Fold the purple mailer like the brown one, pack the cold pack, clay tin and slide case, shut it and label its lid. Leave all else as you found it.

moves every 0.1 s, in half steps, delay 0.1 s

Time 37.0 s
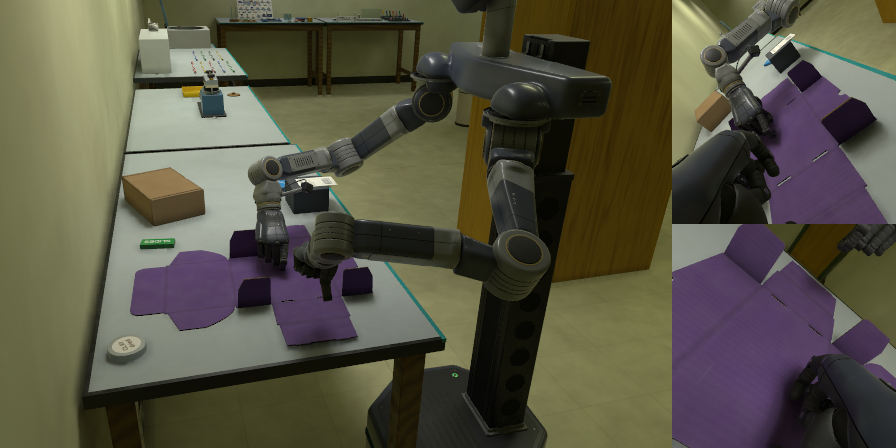C525 R469669562500600499524500403029t516517607i516578607m506544574r490540566l479539559e509625645 L497646495496599517523517404028t516483607i516423607m506457575r490460566l479461559e577610459

L509546471493500498500
L502558493
L500562500
L499564503
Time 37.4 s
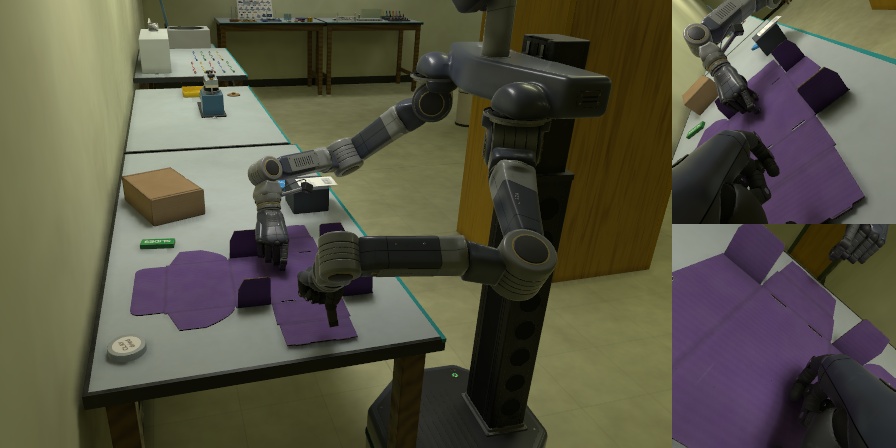C525 R469669562500600499525499403029t516517607i516577608m506544574r490540566l479539559e509625645 L500655486498599511524511404028t516483607i516423607m506457575r490460566l479461559e579611459

L501560502e498520511
Ri499504502 L501536502
L501510502
hold
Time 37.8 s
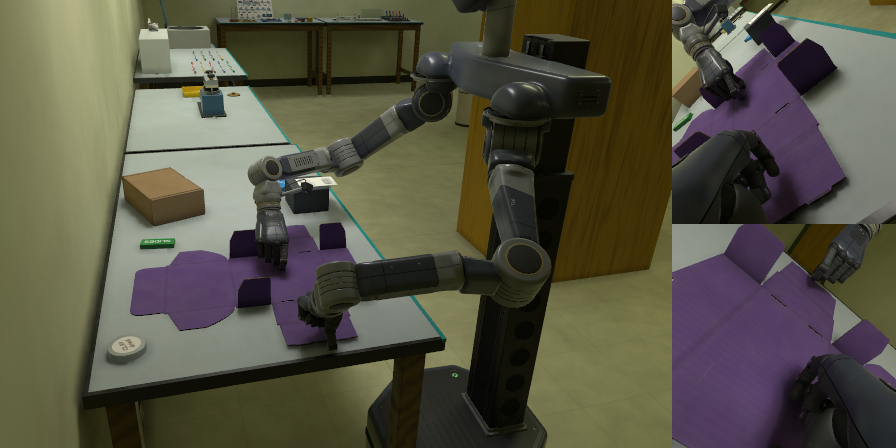C525 R469669562500600499525499403029t516517607i516577608m506544574r490540566l479539559e509625645 L499666486498599511524511404028t516483607i516423607m506457575r490460566l479461559e579615462

hold
R501514504 L500512506503500501500
L498524513
L495518523
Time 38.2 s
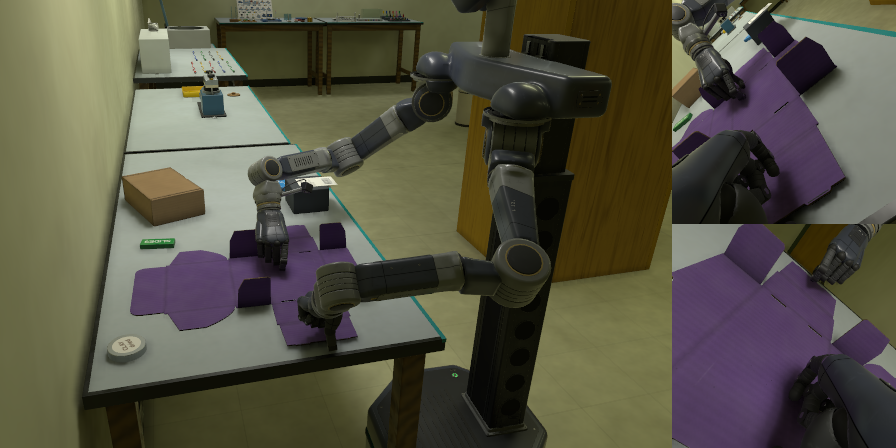C525 R469669562500600499525499403029t516517607i516577608m506544574r490540566l479539559e509625645 L499667487497599512524512404028t516483607i516423607m506457575r490460566l479461559e579616462

L493506528
L495504523502500499500
Ri499503502 L498502513504500501500
L501496508516500505500
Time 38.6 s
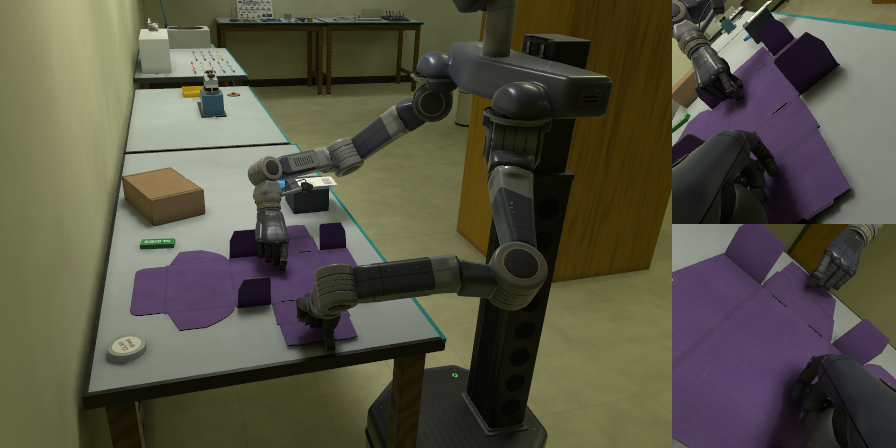C525 R469669562500600499525499403029t516517607i516577608m506544574r490540566l479539559e509625645 L498669490497599511524512404030t516484607i516423607m506457575r490460566l479461559e578618463

L501488504530500507500
L501480502535500509500t500498499e499514509
L501476502535500509500e496510508
L501474502535500509500t500497499e492512509
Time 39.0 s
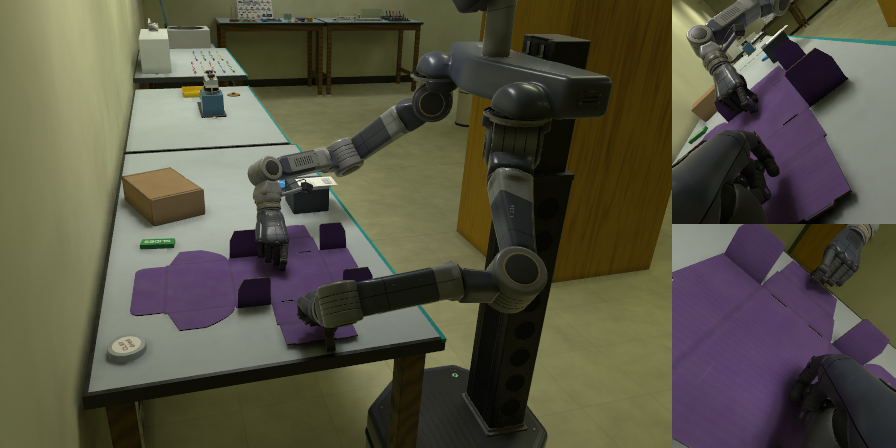C525 R469669562500600499525499403029t516517607i516577608m506544574r490540566l479539559e509625645 L498667491493596528524529407030t516484607i516423607m506457575r490460566l479461559e579621465

L501472504537500509500e489514512
L500468506535502509500e489512510
Rt501499501 L499464509530502509500e490508508
Ri499503502 L496456518514500504500
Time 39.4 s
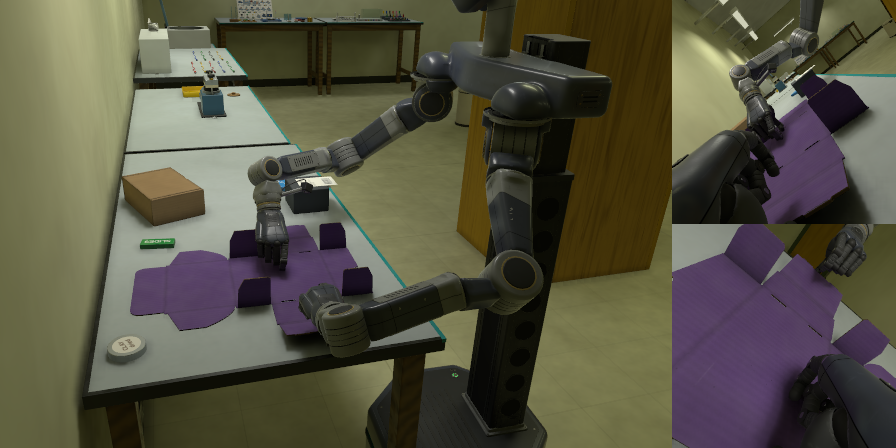C525 R469669562500600499525499403029t516517607i516577608m506544574r490540566l479539559e509625645 L498660491487584552521554418028t516483606i516423607m506457575r490460566l479461559e577623467

L493448528497500499500
L491446535484500497500
L491448541479500494500t499500500
L487454555479500494500e497476484
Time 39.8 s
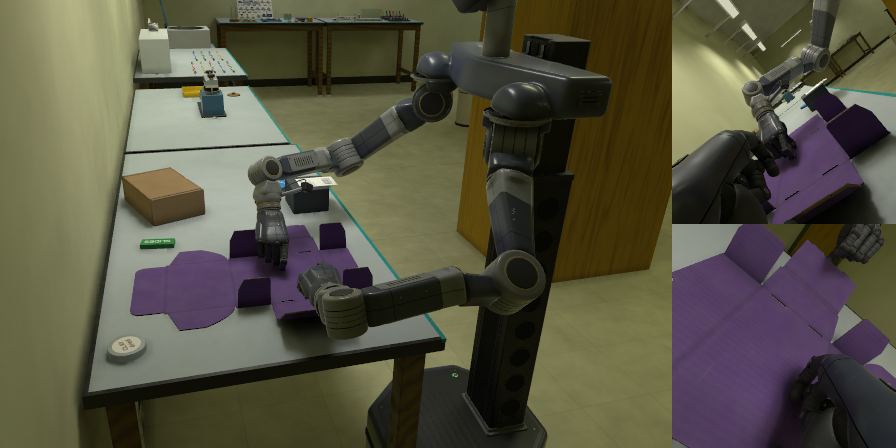C525 R469669562500600499525500403029t516517607i516577608m506544574r490540566l479539559e509625645 L497650495487584553521554419027t516482606i516423607m506457575r490460566l479461559e579622466

L482460565481500494500t500501500e487474486
Rt501500500 L482466572484500495500e478480491
Ri499502502 L481470574486500496500t500501500e473482495
L481476574490500497500e470484498
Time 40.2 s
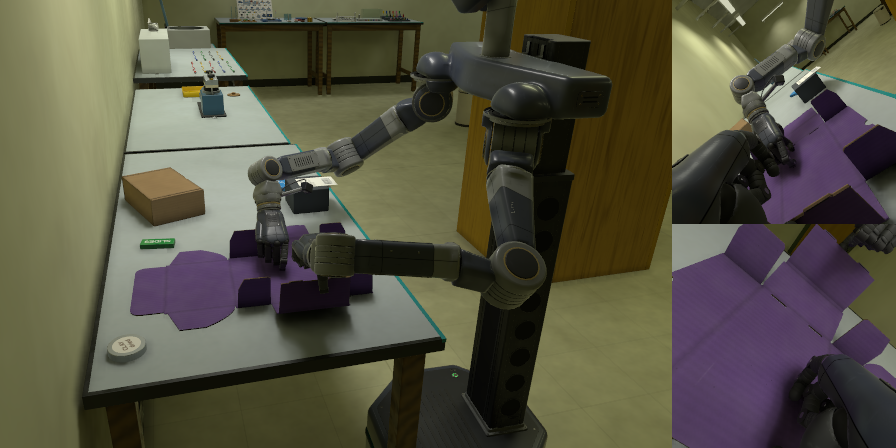C525 R469669562500600499525500403029t516517607i516577608m506544574r490540566l479539559e509625645 L494642508491592539523540411028t516483606i516423607m506457575r490460566l479461559e576617463

L480482572494500500500
Rt501499500 L480488572
L480496572503500501500
L482506572507500502500e472512518
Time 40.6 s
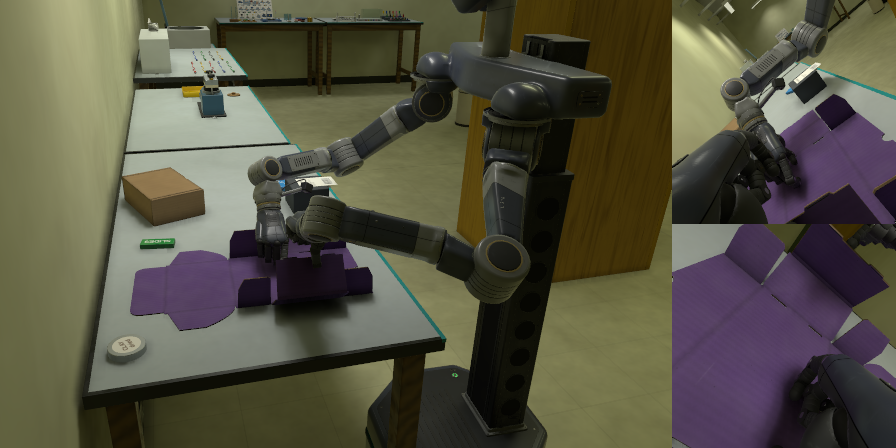C525 R469669562500600499525499403029t516517607i516578608m506544574r490540566l479539559e509625645 L491638521492594534523535409029t516483607i516423607m506457575r490460566l479461559e569615463

L482514572510500503500e475516519
L482520570510500503500
L484520565510500503500
L490512539
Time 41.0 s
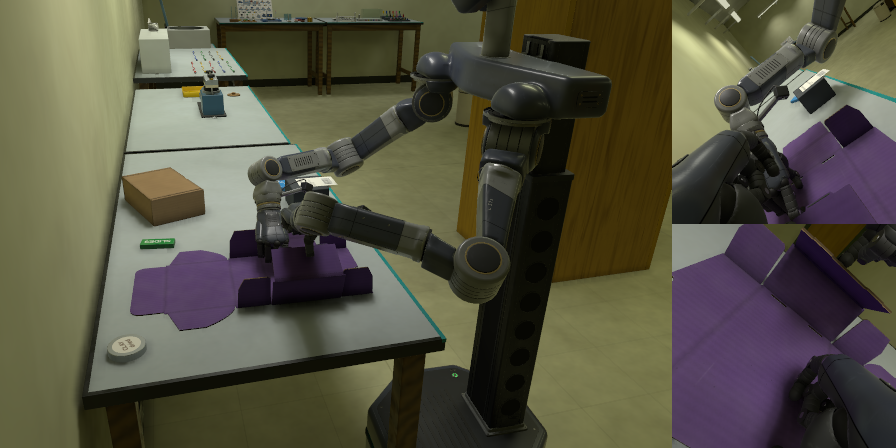C525 R469669562500600499525499403029t516517607i516577608m506544574r490540566l479539559e509625645 L487640537491592539522540411029t516483607i516423607m506457575r490460566l479461559e563618468

L498506513
hold
Ri500501502
L502498493
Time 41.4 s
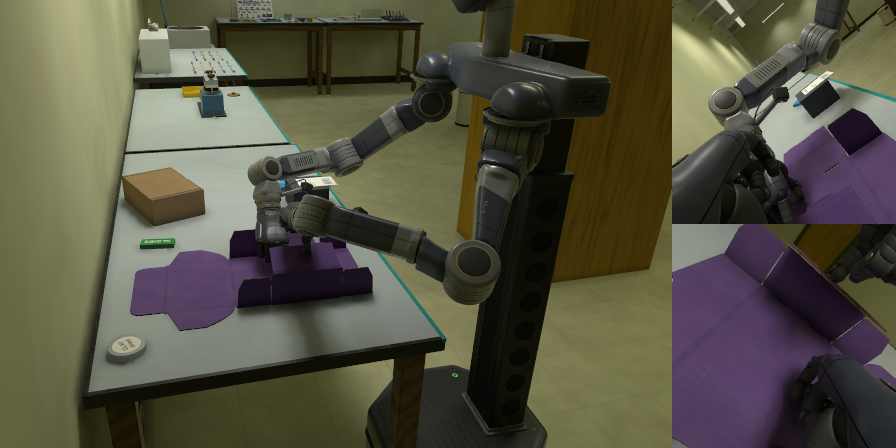C525 R469669562500600499525499403029t516517607i516577608m506544574r490540566l479539559e509625645 L485642545490590541522543412028t516483606i516423607m506457575r490460566l479461559e562621470

L509486465495500498500
Ri499501502 L517474433490500497500e519468470
L523470418489500498500e526462466
L524474416486500496500e526464470
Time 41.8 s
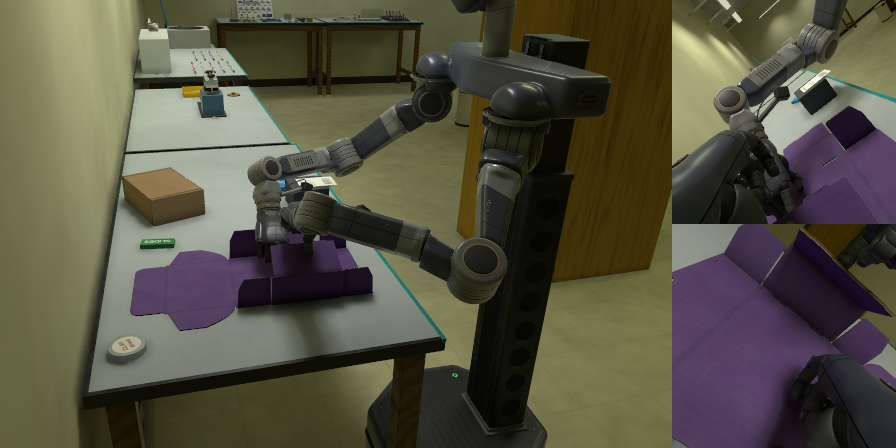C525 R469669562500600499525499403029t516517607i516577608m506544574r490540566l479539559e509625645 L487639537491592538522539411028t516483606i516423607m506457575r490460566l479461559e564617467

L524488416479500494500t501501500e520462472
R501510504 L522496416472500493500e514456474
R501490504 L521488419470500491500e511450475
R504466505 L518474430473496490500e509444476
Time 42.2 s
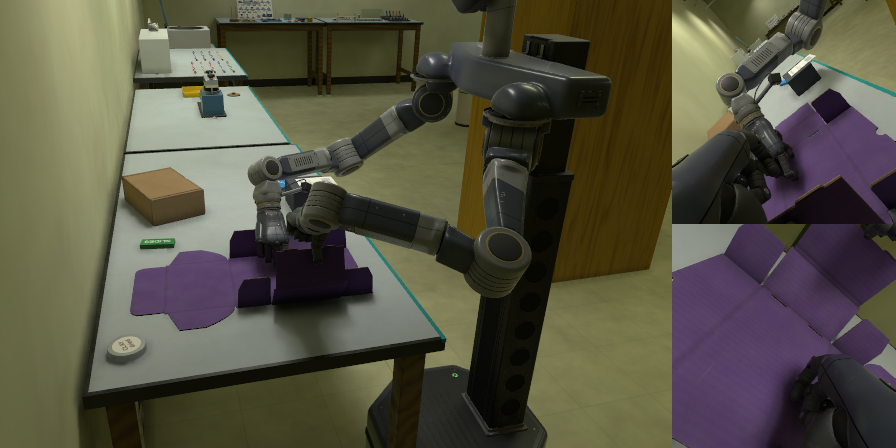C525 R469669562500600499525499403029t516517607i516577608m506544574r490540566l479539559e509625645 L492636517494597524524524406029t516483607i516423607m506457575r490460566l479461559e570609460

R517442511t499500500i500499500e492482520 L502474482480472492500t499500500
R532430521t499504500i500497499 L486478539487446492500
R546424529t500505499i502490498 L476480565491434492500
R554426534499500503500t500505500i501491499 L472480567492432494500
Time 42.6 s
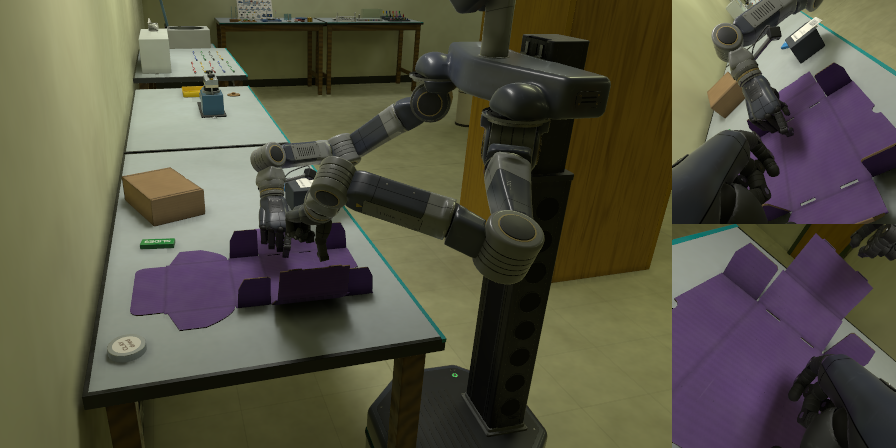C525 R473659564500600500524500403029t516517607i516577609m506544574r490540566l479539559e508622649 L492631511498600507544508411029t516483607i516423607m506457575r490460566l479461559e572600456

R564450544497500510500t501503500i501494499 L471488565492432494500
R573478553496500518500t500502500e557530563 L473498562494432496500e446444508
R580496561494498525500e584542566 L477522557497432499500
R585504562493498528500t500502500e607552560 L480546547500432500500
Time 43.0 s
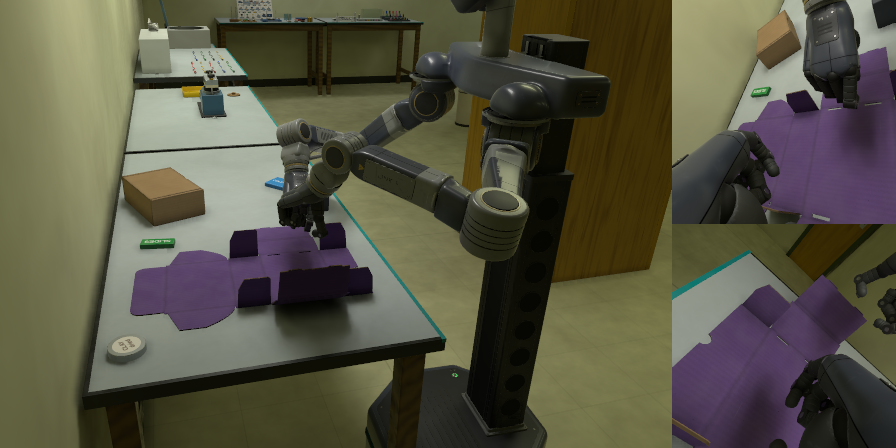C525 R486648573491600498524500403019t517522607i517569608m506544574r490540566l479539559e516626660 L486629525501600500582500443029t516483607i516423607m506457575r490460566l479461559e563589457

R581506557493500528500t500500499i500498500e619552546 L482554540503436501500
R573508551492500526500t500503499i500496499m500500498r500500498l500500499e637562516 L483552536501440502500
R553504537494498521500t500501500i500499500m500500501r500500501l500500501e615554490 L481552536500440500500
R524500515t501502501i500501500m500500501r500500501l500500501e554526486 L479556539500436500500
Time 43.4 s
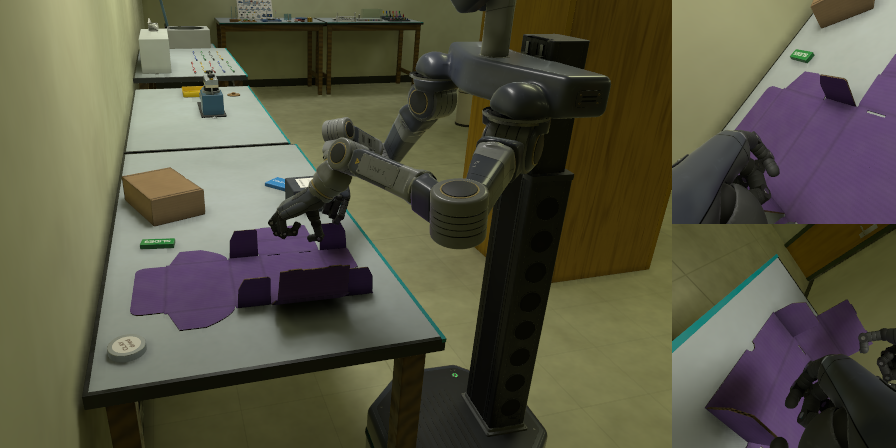C525 R502649586470595492524499403017t517524606i517567607m506544573r490540565l479539559e544638669 L482640534500600500599500488029t516483607i516423607m506457575r490460566l479461559e550590463

R505502502e507504496 L483564531500446500500
L491572516500470500500
L499574504
L504574501
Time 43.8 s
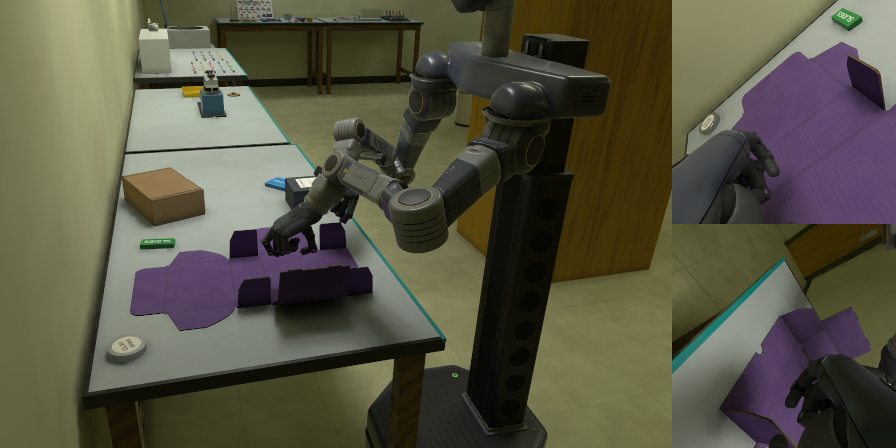C525 R505649588467594491525500403015t517525607i517568608m506544574r490540566l479539560e551641667 L478654541501600501597499524029t516483607i516423607m506457575r490460566l479461559e538599475

L504556501
L502526499
hold
hold
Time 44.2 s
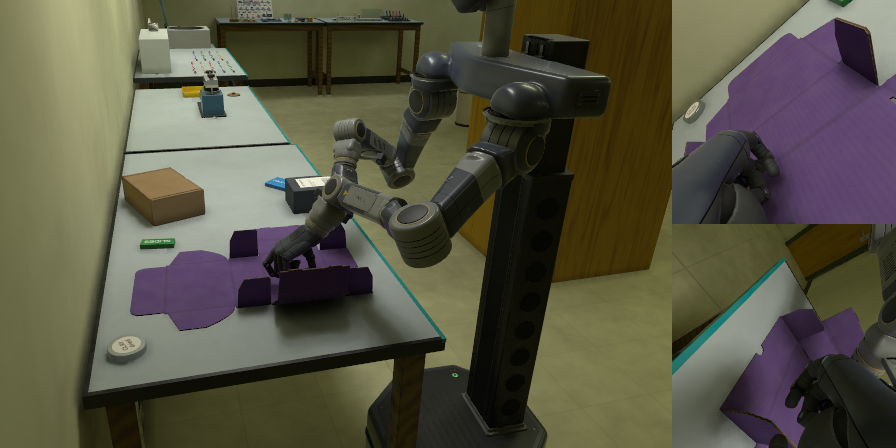C525 R505649587467594491525500403015t517525607i517568608m506544574r490540566l479539560e551641667 L478666541501600501597499524029t516483607i516423607m506457575r490460566l479461559e540606477

hold
hold
hold
L503498501
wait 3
R504514499 L502510499
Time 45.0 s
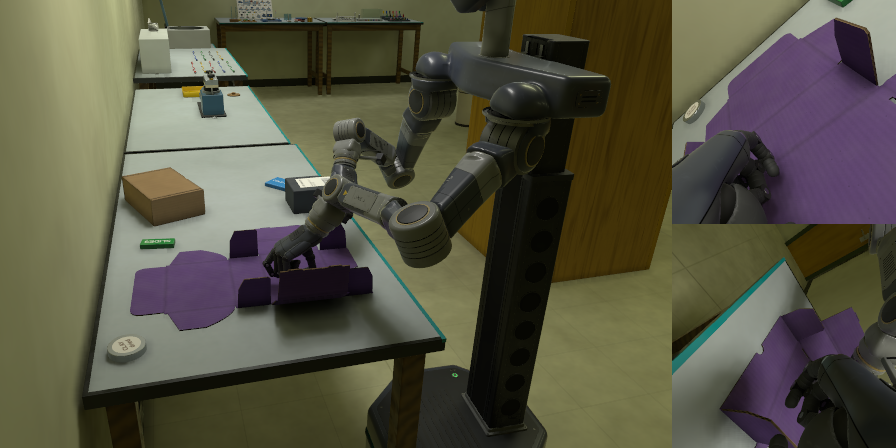C525 R505649587467594491525500403015t517525607i517568608m506544574r490540566l479539560e551641667 L478665541501600501597499524029t516483607i516423607m506457575r490460566l479461559e540605477

R504530499t500504500i500496500 L504522499
R503532497t500505499i500495500 L504528499e503508501
R504526494 L501524497
R503516497t500503500i501495500 L502514499
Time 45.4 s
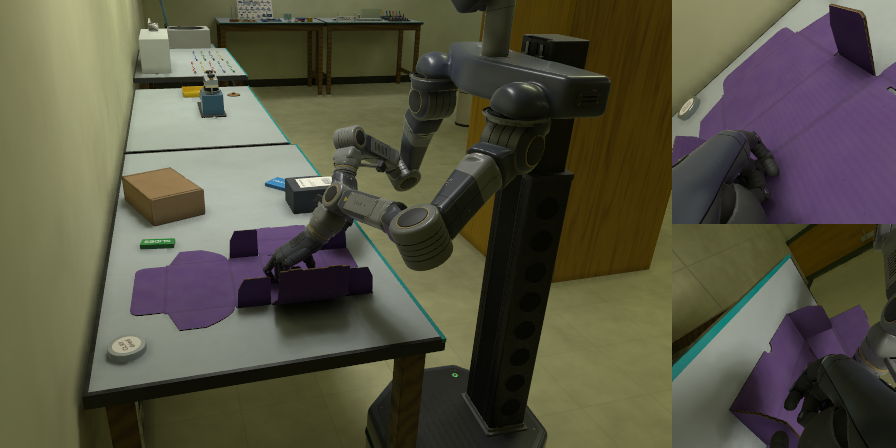C525 R505655587467594491525500403010t518529606i517565608m506543574r490540566l479539560e555643666 L478669541500600501597499524029t515483607i516423607m506457575r490460566l479461559e541607477

R501506497 Lt501500500
R499500498 Li500501501
Rt500502500i500495500 L501514497
Rt500502500i500495500
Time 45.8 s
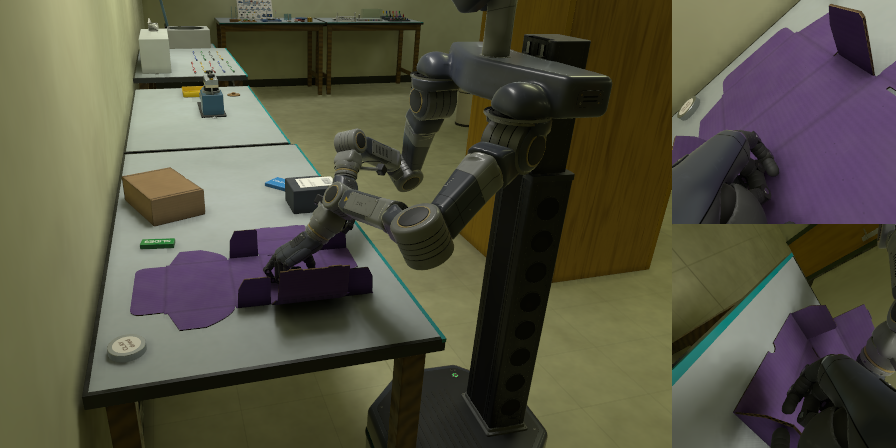C525 R506656586467594491525500403006t517531607i518561608m506543574r490540566l479539560e556643666 L478670541500600501597499524028t515483606i516422607m506457575r490460566l479461559e540607477

Rt500503500i500495500 Li499501501
Rt500503500i501495500
Rt500503500i501495500
Rt500503500i501495500 Li500501502
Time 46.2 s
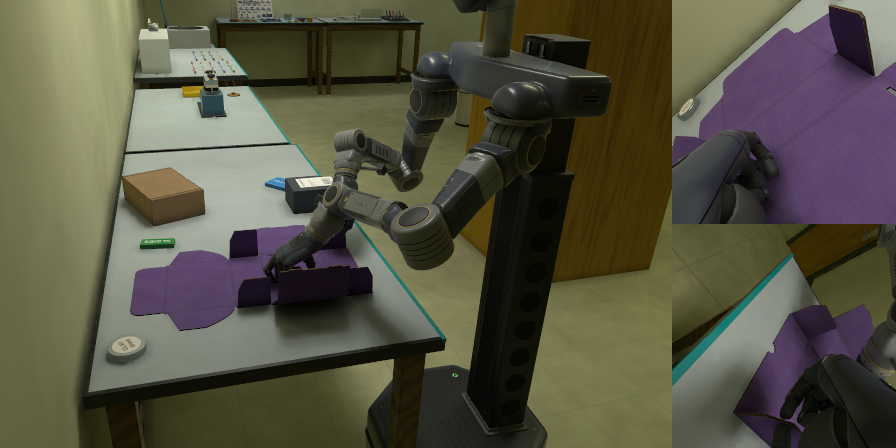C525 R506656586467594491525500403000t517535607i519555608m506543574r490540566l479539560e556643666 L478669541500600501597499524028t515483607i516423607m506457575r490460566l479461559e541607477

Rt500503500 Lt502500500
Rt500499499i500499499
Rt501505496i501494496m500500499r500500498l500500499
Rt501511493i502489492m500500497r500500497l501500497 Li499500502
Rt502515491i503487490 Li499499502
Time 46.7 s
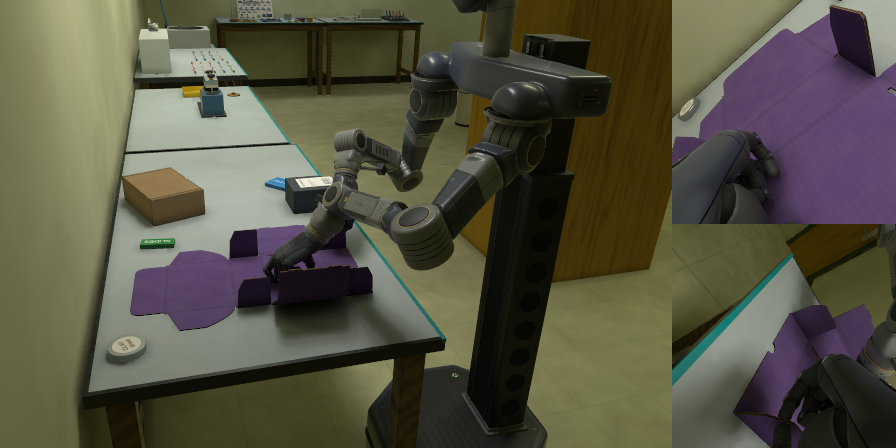C525 R506656586467594491525500403000t518536606i520552608m506543574r490540566l478539560e556643666 L478669541500600501597500524028t516483607i516424607m506457575r490460566l479461559e541607477

Rm500500497r500500497l501501497
R500498500501502497500t502515492i503486490m500500497r500500497l501500497
R492494494506502485500m500500497
R483490489509500471500m500500497r500500497l500500498 Li499498502
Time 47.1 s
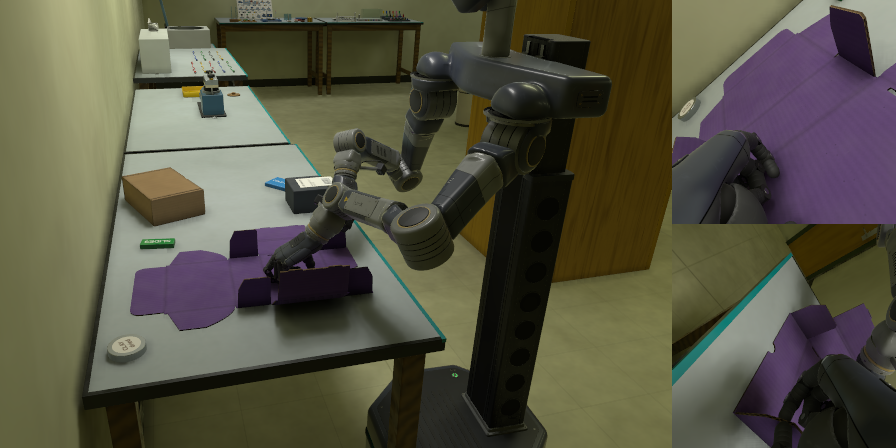C525 R505656586469595492524500403000t517537606i519551608m506544569r490540562l479540555e556643666 L478669541500600501597500524028t516483606i516424607m506457575r490460566l479461559e541607477

R478490486509500465500m500500497l500500498
R475492488509500463500
R473492490511500464500m500500497r500501498l500501498 Lt501501501
R472492493511500464500 Lt500501501
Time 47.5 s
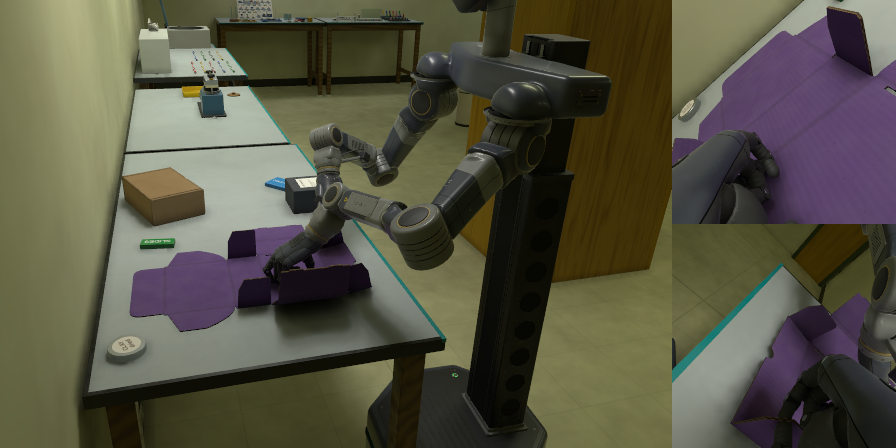C525 R502654584495600498525500403000t517537606i519551608m506544566r490540559l479540553e537639664 L478669541499600501597500524028t517482606i516423607m506457575r490460566l479461559e541607477

R472494493509502465500 L506516500499500498500
R471496491509502465500m500501498r500501498l500501499 Li499499502
R470498491510500463500 Lt499502501
R468502492509500465500 L506516498
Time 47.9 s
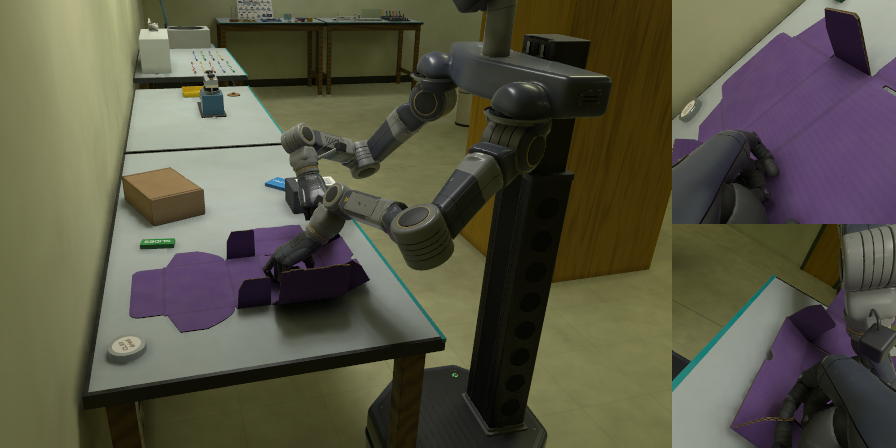C525 R498651583522598506525500403000t518537606i519551608m506544563r490541557l478541552e523631660 L478669541499600501597501524027t517482607i516422608m506457575r490460566l479461559e541607477

R465506491508500474500i503485489r499502499
R463510491507502483500 Lt498503501
R461514490503502490500e473478482
R459516491e476480485 Lt498504501
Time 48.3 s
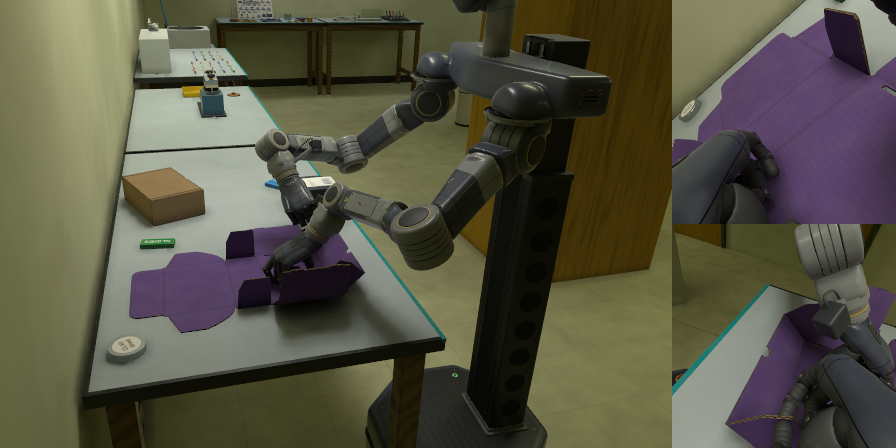C525 R491651581539592510525500403000t518537606i520551608m506545563r490543556l478542551e513626654 L478669541499600501597501524027t517482607i516422608m506457575r490460566l479461559e541607477

R459522493
R463528491 Lt497504500
R466532493 Li499500501
R470534493 L508512497t497505500
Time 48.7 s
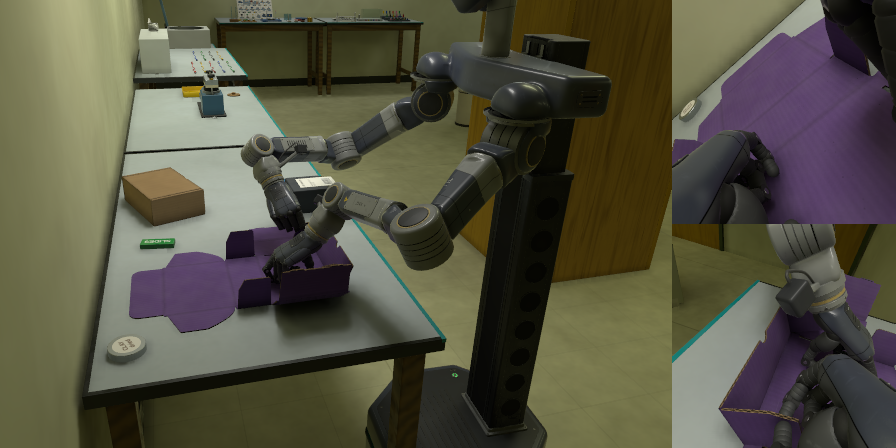C525 R483654579540591509525499403000t518537605i520551608m506545563r490543556l478542551e508622650 L478669541499600501597501524027t517482607i516423608m506457575r490460566l479461559e540607477

R484526497 L508494497
R496516501 L508472497
L511444501t500500499e495472491
L516424503t501498499i500501499e492462490
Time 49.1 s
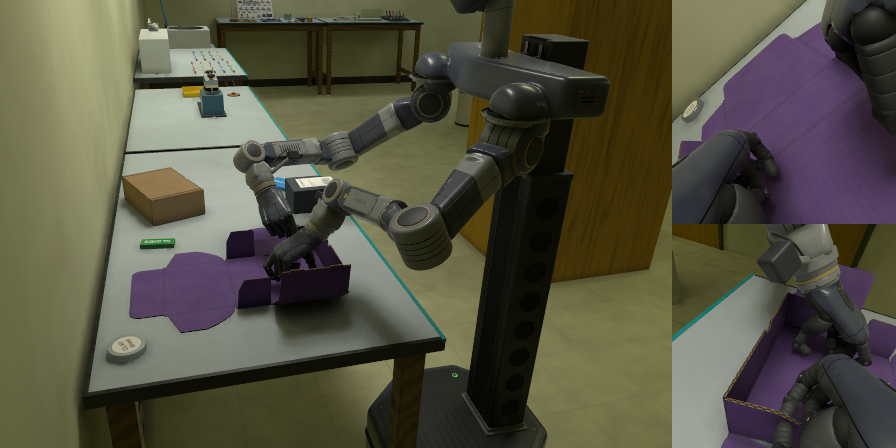C525 R479657578540591510525499403000t517537605i520551608m506545563r490543556l478542551e506621647 L479666540500600501597499524032t514486607i516422609m506457575r490460566l479461559e541606476

L521416506e491462492
L525418506t501497499i500502499e492464494
L542440511t501496499i500502499m500500499r500500499e496476495
L560464515t501498500i500503500e499488498
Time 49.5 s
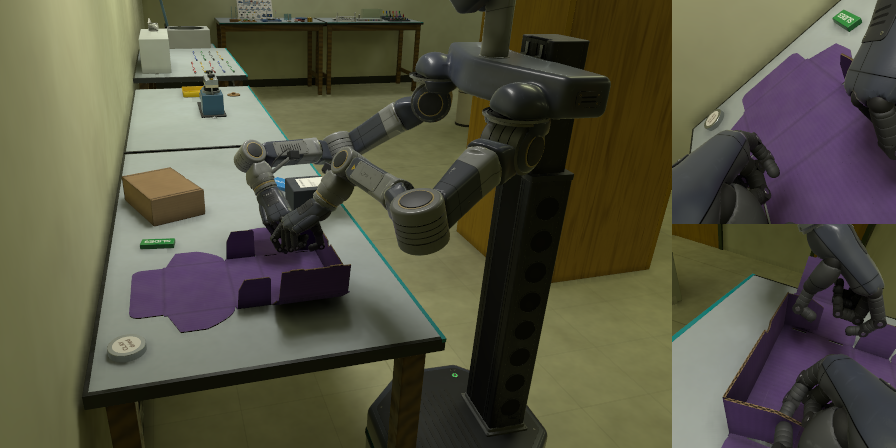C525 R479657578540591509525499403000t517537605i520551608m506545563r490543556l478542551e507621647 L483648541500600501597500524027t515483606i516424608m506457575r490460566l479461559e539598474

R505508502 L574482519t501498500i501503499
L577494520t501495499i501506498m500500497r500500498l500499498
L559512518t500499500i500501500m500500501r500500501l500500501
L536530511t500496499i500504499m500500499r500500499l500500499e500514506
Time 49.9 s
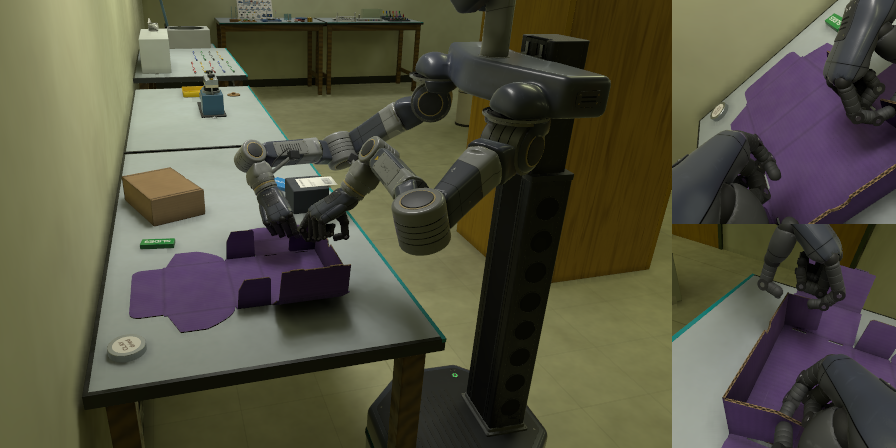C525 R479657578539591509525499403000t517537605i520551608m506545563r490543556l478542551e507621647 L499645545500600501597500524021t516479606i517429606m506456572r490460565l479461558e539598474

L516544505t500500501i500501502m500500502r500500501l500500501e504516505
L504548501t501497501i500502501e507518502
L502530499t501496499i501504499m501500500r500499500
L502510499t500499500i500501500m500500501r500500501
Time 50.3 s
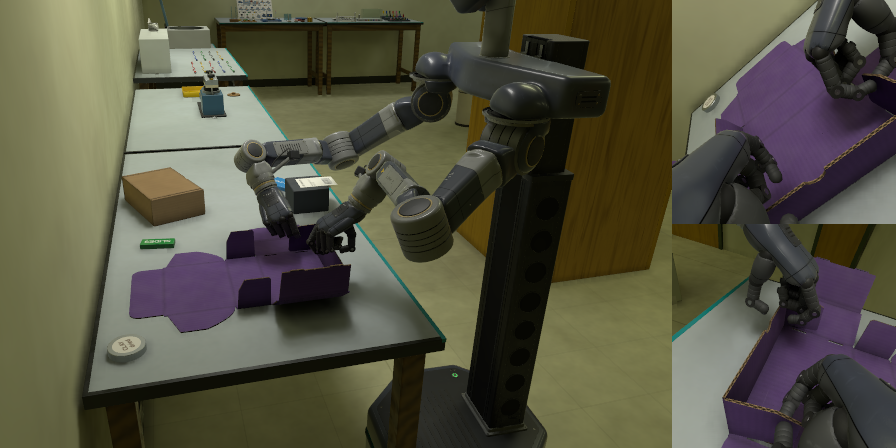C525 R479657578539591509525499403000t517537605i520551608m506545563r490543556l478542551e507621647 L502654546500600500597500524018t517477607i517431608m506457574r490460566l479461559e540602475

Li500499500
Lt500498501i500503501
Lt501496500
hold
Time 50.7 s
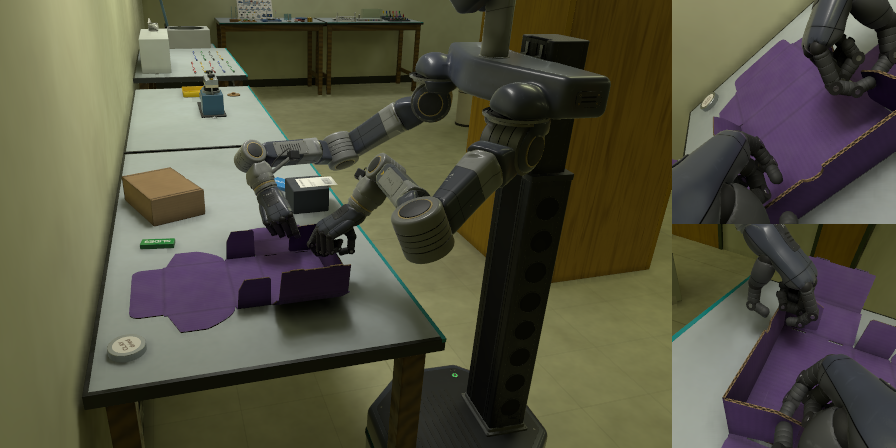C525 R479657578539591509525499403000t517537605i520551608m506545563r490543556l478542551e507621647 L502654546500600501597500524014t517474607i517433608m506457575r490460566l479461559e541602474

Lt501496500i501505500
Lt500497500i500505500
Rt502514493i503485488 Li501505500
Lt500498500i501505500
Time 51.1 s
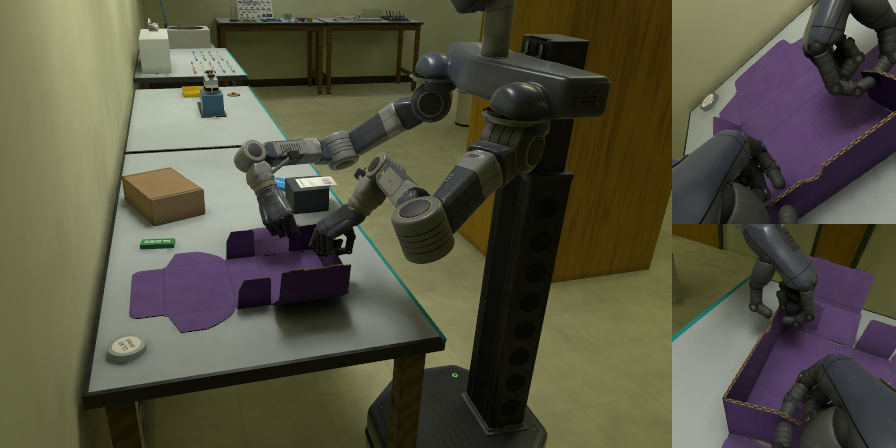C525 R479657578539591509525499403000t517537605i520551608m506545563r490543556l478542551e507621647 L502654546500600501597500524007t518470606i518439608m506457575r490460566l479461559e541602474

Lt500497500i501505500
Lt500497500i500505500
Lt500496500i500505500
Lt500496500i500505500
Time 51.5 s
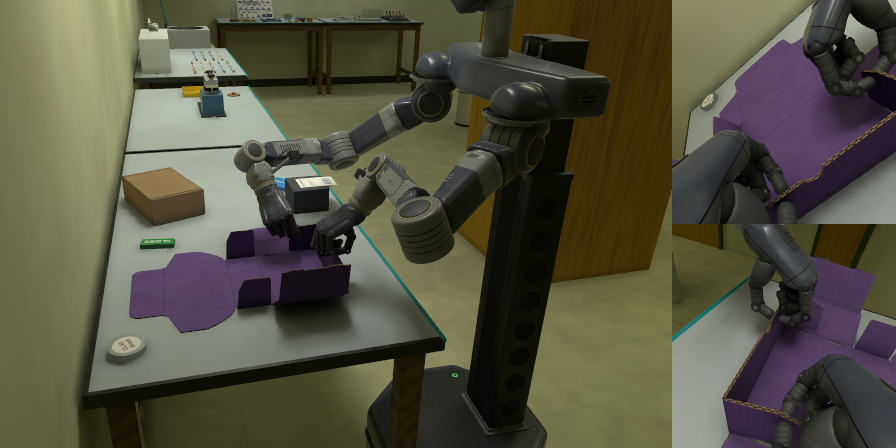C525 R479657578540591509525499403000t517537605i519551608m506545563r490543556l478542551e507621647 L502654546500600501597500524001t518466607i519444608m506457575r490460566l479461559e541602474

hold
Lt500501499i500501499
Lt501497497i501504497m500500499r500500499
Lt501491495i502509494m500500497r500500497l500500498
Lt502486492i503513491l501500497
Lm500500497r500500497
